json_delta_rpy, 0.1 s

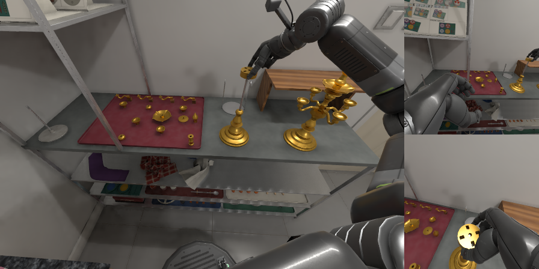R 531 -350 336, 22 42 -88, 88 -47 -1, 34, tips 14 14 125, 15 81 126, 7 45 63, -10 43 56, -22 42 51. L 302 319 365, 8 -70 -71, -98 10 -20, 40, tips 15 -20 124, 21 -74 125, 4 -74 125, -12 -75 122, -27 -77 109. Base. Head -18 45. Camera 79 -25 561, 66 -22 -72, -31 -95 1

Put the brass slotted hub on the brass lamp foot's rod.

{"right": {"position": {"x": 0.0, "y": 0.2, "z": -17.4}, "grip": 0.20}}
